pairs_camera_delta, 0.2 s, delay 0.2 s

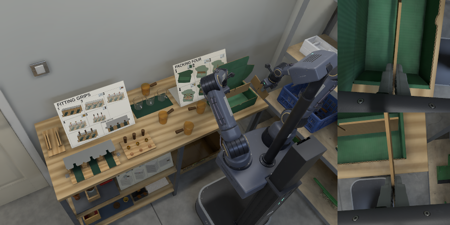R 610 -150 1797, -17 43 89, 88 -34 34, 3. L 355 -114 1849, 19 52 83, 48 69 -54, 3. Base. Camera 2323, 5 -64 -77

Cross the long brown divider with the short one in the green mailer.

R: position x=-85 y=-15 z=+14 rotation rx=-7.8 ry=+3.1 rz=-3.4 grip=-3 | L: position x=-3 y=+36 z=+44 grip=-3 | base forward=+0 left=+0 turn_left=+0.0
